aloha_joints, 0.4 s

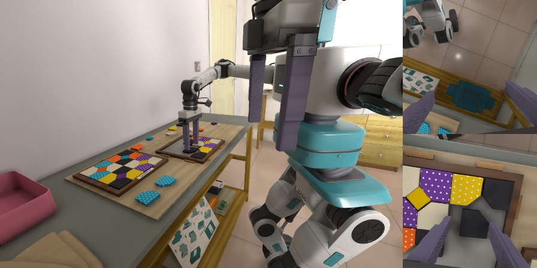R joints 101 40 -109 100 -84 75 -93, 474 -182 848, 2 4 -100, 49 87 4, 68. L joints 122 67 -84 118 120 -114 59, 321 299 1082, 0 0 -100, 0 100 0, 128. Torso joints 307. Base. Camera 440 590 1180, -2 -94 -34, -100 3 -4
[2.130, 1.175, -1.458, 2.065, 2.096, -1.998, 1.021, 1.00, 1.759, 0.705, -1.900, 1.749, -1.465, 1.302, -1.622, 0.53, 0.307, 0.000, 0.000, 0.000]

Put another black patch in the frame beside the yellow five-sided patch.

[2.130, 1.175, -1.458, 2.065, 2.095, -1.998, 1.020, 1.00, 1.771, 0.676, -1.901, 1.727, -1.448, 1.345, -1.618, 0.53, 0.307, 0.000, 0.000, 0.000]
